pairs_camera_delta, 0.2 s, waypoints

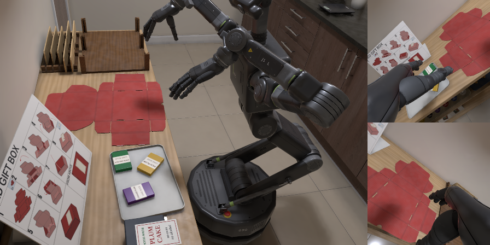R -89 -340 1297, -7 77 63, -99 4 -15, 96, tips 15 -12 123, 21 106 124, 4 106 125, -13 107 122, -28 104 102. L 48 -97 1083, -7 77 64, 99 -4 16, 61, tips 80 -62 100, 25 -137 105, 4 -138 115, -15 -127 113, -33 -111 98. Base. Camera 853, 7 -77 -63

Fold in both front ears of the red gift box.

R: position x=+0 y=+0 z=+0 rotation rx=-0.1 ry=+0.0 rz=+0.0 | L: position x=+0 y=+0 z=+0 rotation rx=-0.1 ry=+0.0 rz=+0.1 grip=-31 thumb thumb_x=-20 thumb_y=-39 thumb_z=-24 index index_x=+2 index_y=-7 index_z=-7 middle middle_x=+0 middle_y=-11 middle_z=-9 ring ring_x=-2 ring_y=-15 ring_z=-12 little little_x=-7 little_y=-11 little_z=-12 | base forward=+0 left=+0 turn_left=+0.0
